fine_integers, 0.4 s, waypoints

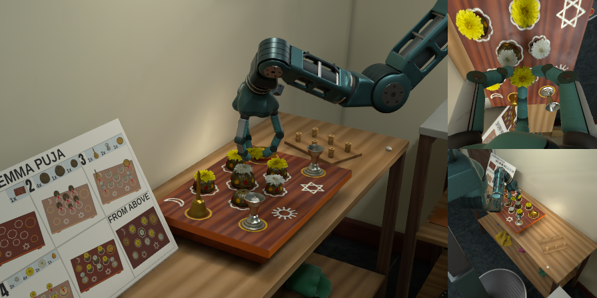R 470 308 166, 0 -1 -100, -82 58 -1, 36, tips 0 -26 153, 23 14 152, -23 13 153. Base. Camera -166 1531 763, 46 -79 -40, -86 -51 3
46977,30787,16608,14406,-27900,102,3641,0,-2604,15272,2344,1353,15197,-2287,1320,15278,0,0,0

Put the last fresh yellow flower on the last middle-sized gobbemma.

45701,36954,16413,14421,-27902,24,2141,0,-2213,15168,1986,1177,15064,-1793,1039,15110,0,0,-5
